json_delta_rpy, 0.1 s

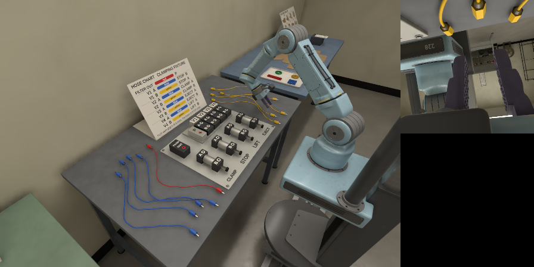R 422 -181 75, -71 -3 -71, 3 -100 1, 26. Base. Camera 110 875 747, 46 -61 -64, -81 -59 -1

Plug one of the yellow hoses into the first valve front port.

{"arm": {"position": {"x": -3.1, "y": -1.3, "z": -5.9}, "rotation": {"roll": 0.3, "pitch": 1.8, "yaw": 0.0}}}
